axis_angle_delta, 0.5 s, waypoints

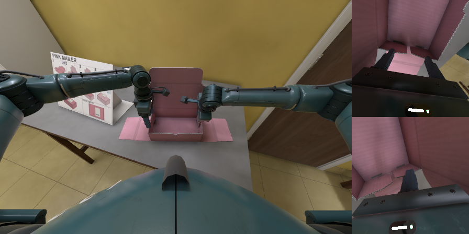R 507 -115 923, 50 -1 -87, 87 0 50, 0. L 471 121 926, -1 -1 -100, -100 1 1, 80. Base. Head 0 48. Camera 107 0 1336, 67 0 -74, 0 -100 0

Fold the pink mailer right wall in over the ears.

right position: -1.6 -2.6 1.7; rotation: 0.26 0.37 -0.89 12.2; gripper: 4.0
left position: 0.7 -0.1 -1.7; rotation: 0.09 -0.57 0.82 0.7; gripper: 8.0
base: 0.0 0.0 0.0
head: -0.3 -0.1
